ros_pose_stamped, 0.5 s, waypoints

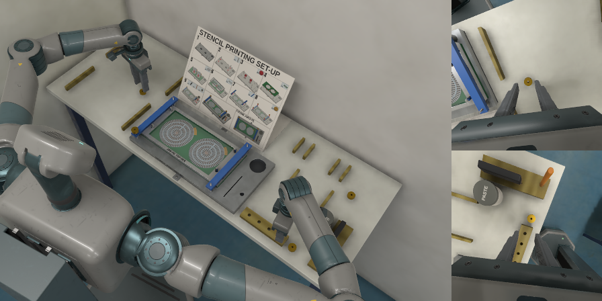R 379 -445 70, 0 1 -100, -100 2 0, 44. L 699 293 56, 0 0 -100, 36 93 0, 44. Base. Camera -204 -545 1339, 50 26 -83, 46 -89 0
right_pose: {position: {x: 0.3788, y: -0.4447, z: 0.0699}, orientation: {x: -0.699, y: 0.715, z: 0.003, w: 0.006}}
right_gripper: {position: 0.0438}
left_pose: {position: {x: 0.6990, y: 0.2933, z: 0.0558}, orientation: {x: -0.182, y: -0.983, z: -0.002, w: 0.000}}
left_gripper: {position: 0.0440}
base: {forward: 0.0000, left: 0.0000, turn_left: 0.000}

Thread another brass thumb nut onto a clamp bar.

right_pose: {position: {x: 0.3711, y: -0.4896, z: 0.0545}, orientation: {x: -0.700, y: 0.714, z: 0.000, w: 0.003}}
left_pose: {position: {x: 0.6995, y: 0.2940, z: 0.0552}, orientation: {x: -0.184, y: -0.983, z: 0.000, w: -0.001}}
base: {forward: 0.0004, left: 0.0008, turn_left: 0.000}
